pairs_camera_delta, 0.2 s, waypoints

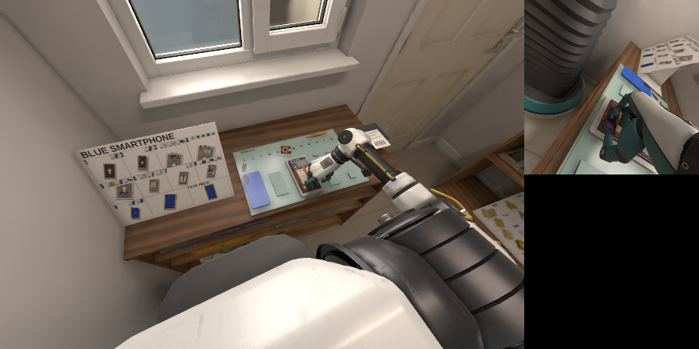R 219 37 770, -1 54 84, -95 27 -18, 23, tips 17 21 107, 17 73 108, 7 44 74, -10 41 66, -21 39 60. Base. Camera 708, 0 -53 -85

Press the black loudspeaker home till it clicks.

position x=+0 y=+1 z=+2 rotation rx=+0.0 ry=-1.0 rz=-1.4 grip=-1 thumb thumb_x=+0 thumb_y=+0 thumb_z=+0 index index_x=+0 index_y=+0 index_z=+0 middle middle_x=+0 middle_y=+0 middle_z=-1 ring ring_x=+0 ring_y=+0 ring_z=+0 little little_x=+1 little_y=+0 little_z=-1 | base forward=+0 left=+0 turn_left=+0.0
